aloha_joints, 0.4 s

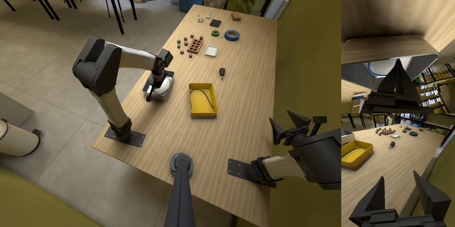R joints -60 -16 151 40 20 77, 291 -353 134, 83 44 -34, 54 -79 30, 75. L joints 18 5 124 30 109 4, 374 254 25, 42 20 -88, 12 95 28, 3. Camera -96 19 628, 47 14 -87, 28 -96 0
[0.311, 0.082, 2.168, 0.527, 1.900, 0.066, 0.04, -1.052, -0.276, 2.640, 0.689, 0.352, 1.344, 1.00]

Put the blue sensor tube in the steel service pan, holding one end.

[0.310, 0.082, 2.171, 0.507, 1.878, 0.064, 0.00, -1.052, -0.276, 2.640, 0.689, 0.352, 1.344, 1.00]
